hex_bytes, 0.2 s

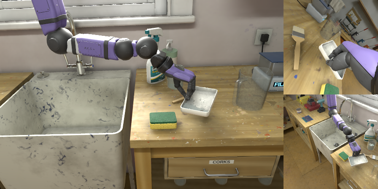R 152 409 741, 15 99 -7, 98 -15 -10, 0, tips 19 46 122, 22 59 122, 5 52 125, -12 48 117, -27 49 106. Base. Camera 488, -2 47 88, 100 4 0

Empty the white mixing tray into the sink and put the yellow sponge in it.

9157E27DA800800800FFF800800800800800800800800800800800800800800800800800800
